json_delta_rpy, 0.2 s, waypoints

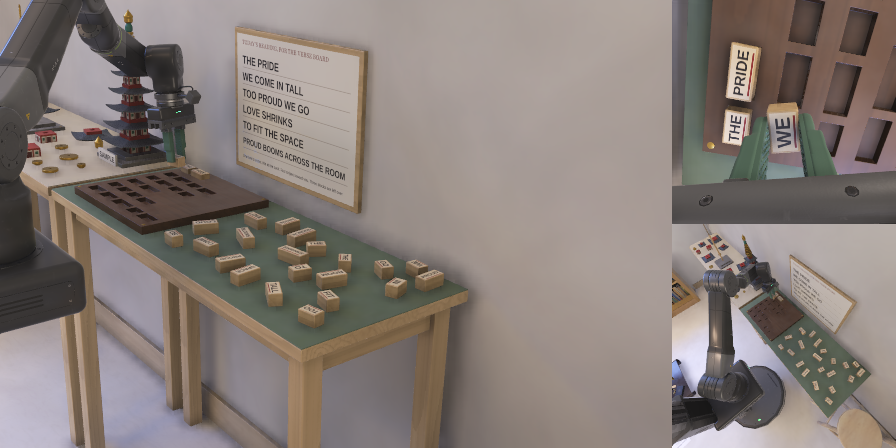R 617 394 809, 2 -11 -99, -96 -28 1, 23. Base. Camera -294 -1294 1324, 60 72 -34, 77 -63 3

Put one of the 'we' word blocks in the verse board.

{"arm": {"position": {"x": -2.6, "y": 18.8, "z": -5.9}, "rotation": {"roll": -0.2, "pitch": -0.4, "yaw": -11.8}, "grip": 0.09}, "base": {"forward": -0.1, "left": -0.2, "turn_left": 0.0}}
